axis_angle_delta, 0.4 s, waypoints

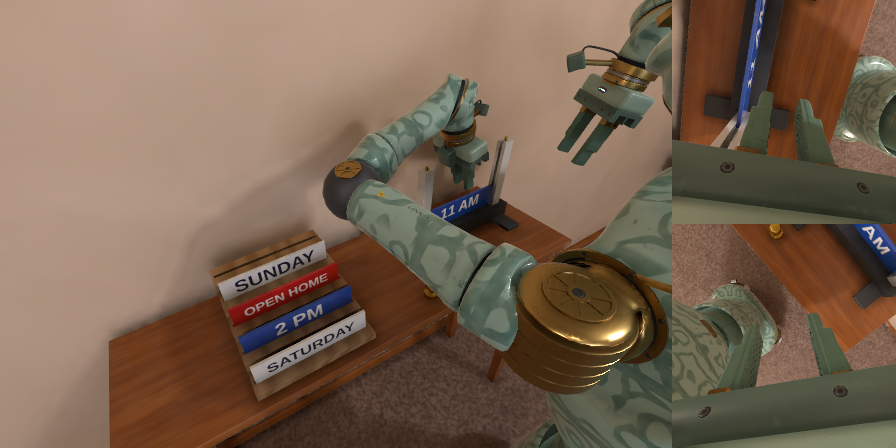R 372 -96 315, 13 29 -95, 90 -43 -1, 43. L 529 1 203, 3 -29 -96, -100 -8 -1, 22. Base. Camera 1 511 638, 74 -27 -61, -40 -91 -8

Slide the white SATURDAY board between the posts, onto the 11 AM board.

right position: 0.0 0.0 0.0; rotation: -0.96 -0.22 -0.17 0.1
left position: -7.5 12.8 -0.5; rotation: 0.35 0.91 -0.23 0.6
base: 0.0 0.0 0.0
